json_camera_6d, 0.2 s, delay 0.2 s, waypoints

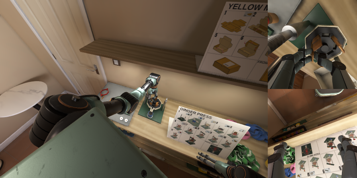R 446 435 508, 17 51 85, -75 -49 44, 126, tips 0 -75 146, 12 74 147, -12 74 147. L 164 105 842, 2 81 58, 94 -21 27, 0, tips 0 10 145, 12 -7 146, -12 -7 146. Base. Head 41 48. Camera 1705, 0 -67 -74
{"right": {"position": [0.446, 0.435, 0.508], "rotation": [-0.641, 0.708, -0.296, -0.749, -0.493, 0.443], "gripper": 0.126, "thumb": [0.000, -0.075, 0.146], "index": [0.012, 0.074, 0.147], "middle": [-0.012, 0.074, 0.147]}, "left": {"position": [0.164, 0.105, 0.842], "rotation": [-0.341, -0.543, 0.767, 0.940, -0.215, 0.266], "gripper": 0.000, "thumb": [0.000, 0.010, 0.145], "index": [0.012, -0.007, 0.146], "middle": [-0.012, -0.007, 0.146]}, "base": [0.000, 0.000, 0.000], "head": [0.723, 0.836]}

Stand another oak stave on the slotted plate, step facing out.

{"right": {"position": [0.446, 0.435, 0.508], "rotation": [-0.641, 0.709, -0.295, -0.749, -0.493, 0.443], "gripper": 0.126, "thumb": [0.000, -0.075, 0.146], "index": [0.012, 0.074, 0.147], "middle": [-0.012, 0.074, 0.147]}, "left": {"position": [0.164, 0.110, 0.848], "rotation": [-0.341, -0.543, 0.767, 0.940, -0.215, 0.266], "gripper": 0.000, "thumb": [0.000, -0.009, 0.134], "index": [0.012, 0.008, 0.139], "middle": [-0.012, 0.008, 0.139]}, "base": [0.000, 0.000, 0.001], "head": [0.721, 0.837]}
